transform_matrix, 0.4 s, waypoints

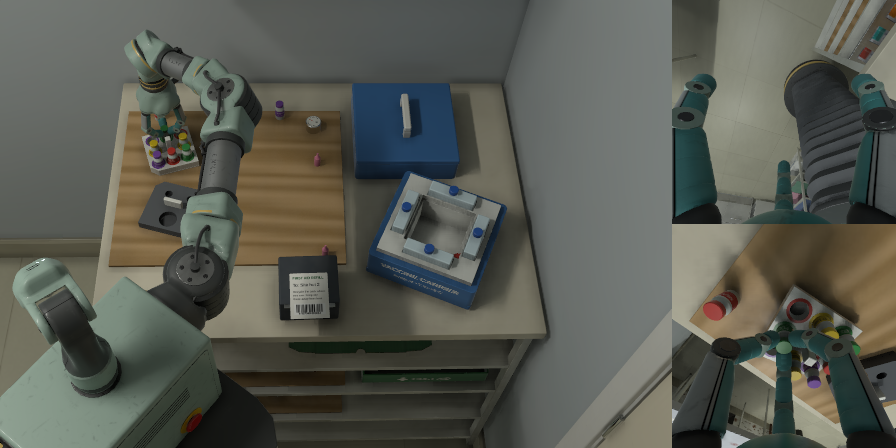R 504 -577 892, 1 0 -100, -83 55 -1, 13, tips 0 -14 146, 12 7 146, -13 7 146. L 449 56 1086, 0 0 -100, 0 -100 0, 142, tips 0 82 147, 71 -41 147, -71 -41 147. Base. Camera -466 174 2362, 29 -45 -84, -80 -59 4
right matrix: -0.553 -0.833 0.005 0.504 -0.833 0.553 -0.002 -0.577 -0.002 -0.005 -1.000 0.892; gripper: 0.013; thumb: 0.000 -0.014 0.146; index: 0.012 0.007 0.146; middle: -0.013 0.007 0.146
left matrix: 1.000 0.001 -0.002 0.449 0.001 -1.000 0.002 0.056 -0.002 -0.002 -1.000 1.086; gripper: 0.142; thumb: 0.000 0.082 0.147; index: 0.071 -0.041 0.147; middle: -0.071 -0.041 0.147
base: 0.000 0.000 0.000

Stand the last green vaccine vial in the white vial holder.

right matrix: -0.567 -0.824 0.007 0.505 -0.824 0.567 -0.003 -0.578 -0.002 -0.008 -1.000 0.900; gripper: 0.019; thumb: 0.000 -0.018 0.146; index: 0.016 0.009 0.146; middle: -0.016 0.009 0.146
